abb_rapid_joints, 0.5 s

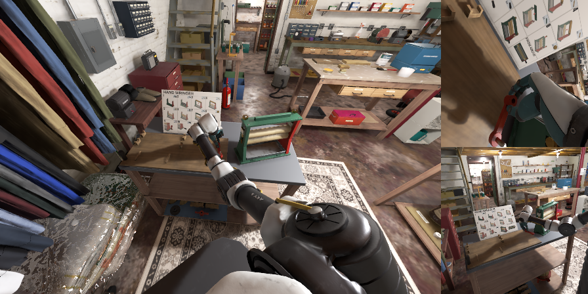R joints 42 9 60 -19 -81 19, 587 -397 76, -29 -19 -94, 85 -51 -16, 20, tips 14 28 124, 24 63 126, 6 62 125, -10 43 56, -22 42 51. Torso joints 346. Base. Head -35 43. Camera 78 -51 674, 57 -41 -71, -57 -82 2
MoveAbsJ [42.3,9.2,59.9,-18.9,-80.9,18.6], vmax, fine, tool0;
g_MoveTo 19.8;
Set_thumb [14.1,27.8,124.4];
Set_index [24.1,62.7,126.2];
Set_middle [6.2,62.4,125.1];
Set_ring [-10.0,42.8,55.9];
Set_little [-21.8,41.8,50.8];
Set_torso [345.6];
Set_base [0.0,0.0,0.0];
Set_head [-34.8,43.5];

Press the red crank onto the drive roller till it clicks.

MoveAbsJ [42.1,7.3,61.3,-18.3,-80.6,17.3], vmax, fine, tool0;
g_MoveTo 4.9;
Set_thumb [17.1,50.7,117.4];
Set_index [22.1,48.8,121.1];
Set_middle [5.4,52.3,121.1];
Set_ring [-10.2,43.3,55.7];
Set_little [-21.1,41.0,51.5];
Set_base [0.2,-0.1,0.0];
Set_head [-34.7,43.5];
